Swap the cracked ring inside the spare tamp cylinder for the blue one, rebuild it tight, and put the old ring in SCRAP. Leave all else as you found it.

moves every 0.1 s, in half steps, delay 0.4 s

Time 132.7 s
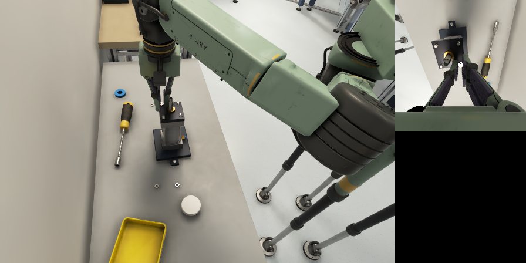C551 R485603357500600500405500470007e553552299

R502500501499618502500
R502500501499618502500
R501500498500616500500e496512498
R501502498500616500500
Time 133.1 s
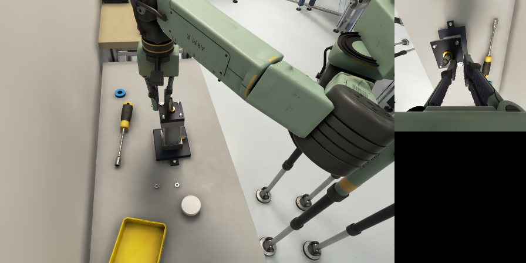C551 R485603357500600500402500517015e550558297

R500500500500618500500e499498502
R500500500500608500492e501492503
R499500497500570500500
R500500496500520500500
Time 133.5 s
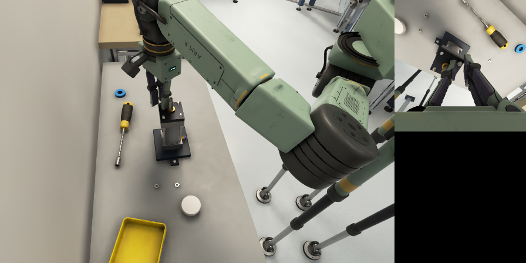C551 R485603357500600500452500588015e549563296

R499500497500456500500
R503500499500406500500
R502500501500384500500
R502500501500382500497
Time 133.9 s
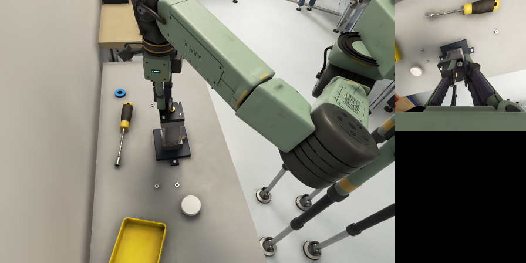C551 R485603357500600500513500599009e549563296

R502500501500382500500e510472507
R501498503501382498500e503490504
R501498503501380498500e498496504
R501498503500382500500e498496504
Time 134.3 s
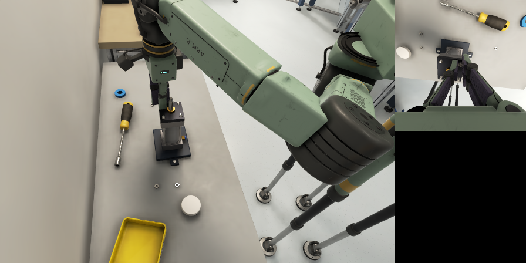C551 R485603357500600500458500591007e551557297

R499498502500380500500
R499498502501400498509
R497498501500482500500
R497500501500570500500e486530492
